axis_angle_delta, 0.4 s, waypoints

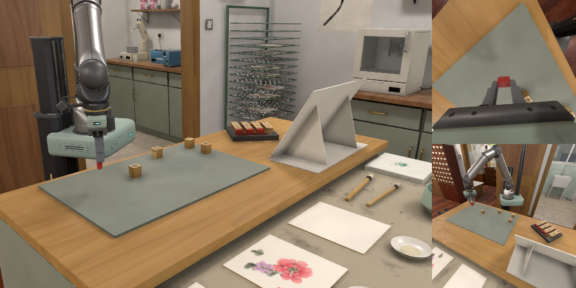R 303 -423 108, 0 0 -100, -46 89 0, 27. Base. Camera 835 -1341 468, -21 93 -30, 98 22 1

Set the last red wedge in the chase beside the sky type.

position: 6.2 9.2 0.0; rotation: 0.00 -0.01 -1.00 14.3; gripper: 0.0
base: 0.0 0.0 0.0
